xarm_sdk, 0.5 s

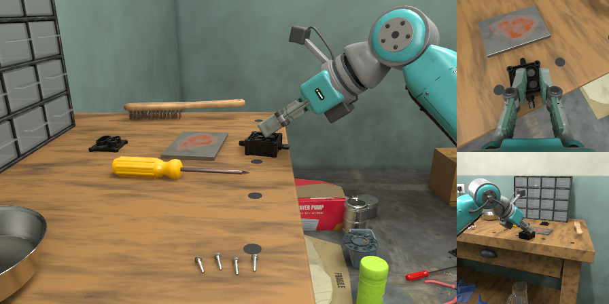R 808 -424 45, 73 -33 -60, -41 -91 0, 18. Camera 822 209 230, 9 -93 -34, -100 -9 -3
arm.set_servo_cartesian([808.1, -424.3, 45.3, -179.9, -53.4, -24.0])
arm.set_gripper_position(156)

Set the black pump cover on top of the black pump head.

arm.set_servo_cartesian([803.1, -428.0, 48.7, -179.9, -53.5, -24.1])
arm.set_gripper_position(212)
